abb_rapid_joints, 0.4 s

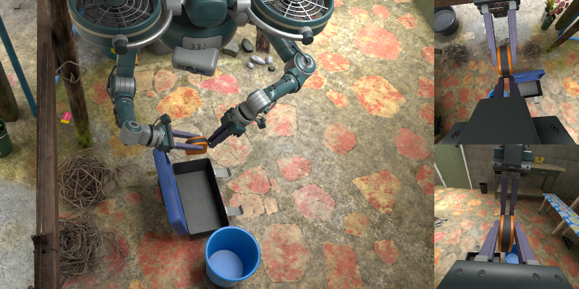R joints 26 12 -4 86 80 -96 109, 360 -34 956, 0 92 -40, 100 1 0, 30. L joints 70 32 -73 95 88 -71 -32, 359 14 950, 1 -50 -87, -100 0 -1, 11. Torso joints 575. Camera 1082 -290 2140, -50 22 -84, 20 97 14
T_ROB_R: MoveAbsJ [25.5,12.0,-3.5,85.5,80.1,-95.9,109.4], vmax, fine, tool0;
T_ROB_R: g_MoveTo 29.7;
T_ROB_L: MoveAbsJ [69.8,32.1,-73.0,95.4,88.5,-71.4,-32.1], vmax, fine, tool0;
T_ROB_L: g_MoveTo 10.8;
Set_torso [574.5];

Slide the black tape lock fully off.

T_ROB_R: MoveAbsJ [25.5,12.1,-3.6,85.5,79.8,-95.8,109.4], vmax, fine, tool0;
T_ROB_R: g_MoveTo 0.0;
T_ROB_L: MoveAbsJ [70.5,32.3,-72.4,95.8,89.3,-72.1,-31.9], vmax, fine, tool0;
T_ROB_L: g_MoveTo 1.4;
